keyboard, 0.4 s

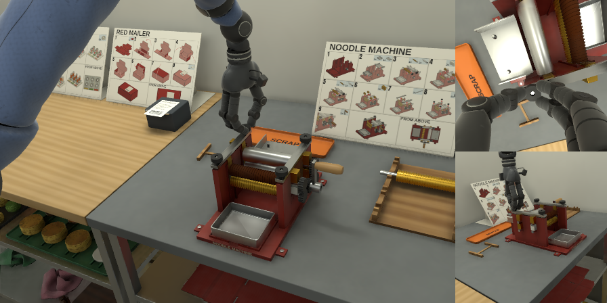R -13 576 1072, 0 100 1, -77 0 -64, 15, tips 0 -20 175, 15 18 177, -15 18 177. Base. Camera 760, -6 52 85, 99 11 0

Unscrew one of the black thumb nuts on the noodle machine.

> a1 r1 w3 q41 x15
